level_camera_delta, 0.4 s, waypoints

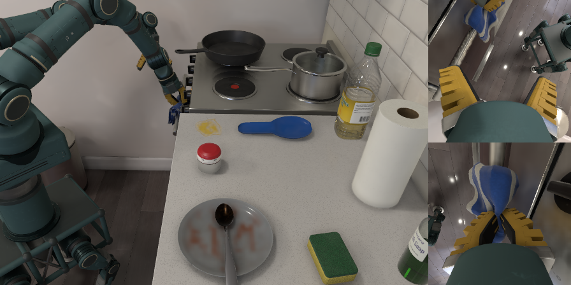R -128 735 1189, 37 93 -1, 90 -36 25, 2. L -242 678 1362, 17 78 -60, -96 0 -28, 87. Camera 1538, 1 62 78, 100 -1 0

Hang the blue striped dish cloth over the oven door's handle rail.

R502498500500500500516 L500500500500500500501
